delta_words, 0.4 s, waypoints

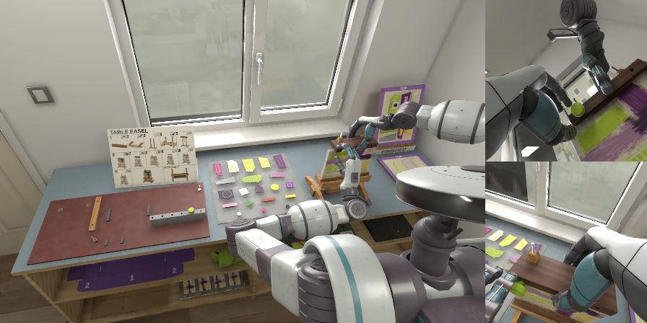R 517 789 1027, -34 94 -8, -23 0 97, 54, tips 21 15 153, 29 89 155, 6 89 154. L 431 789 945, -24 8 97, -15 98 -11, 37, tips 21 -29 153, 34 -86 154, 9 -86 154. Base. Camera 1112, 1 67 75, 100 -2 0

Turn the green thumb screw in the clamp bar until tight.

R down 1 tipaway 0 close 15t502534494i500478494m500488497 L right 29 down 19 away 7 tipaway 0t500501500i500501500m500500500 B500500500
